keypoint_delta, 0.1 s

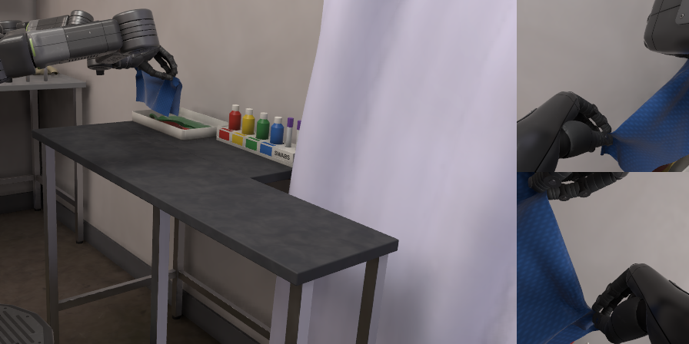R -244 253 1834, 80 59 15, 36 -65 67, 0, tips 14 38 123, 21 50 125, 5 48 123, -12 47 122, -28 49 109. L -363 249 1966, 36 86 36, -78 49 -40, 0, tips 17 -47 125, 21 -61 125, 3 -52 127, -13 -49 122, -27 -51 109. Base. Camera 445, 2 28 96, 100 -7 0

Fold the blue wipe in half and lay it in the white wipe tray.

R521500516501501500501501500t502510496i499490496m500500500l500500500 L520500518501501499501501499t500484494i499506498m501509496r500500500l500500500 B500500500
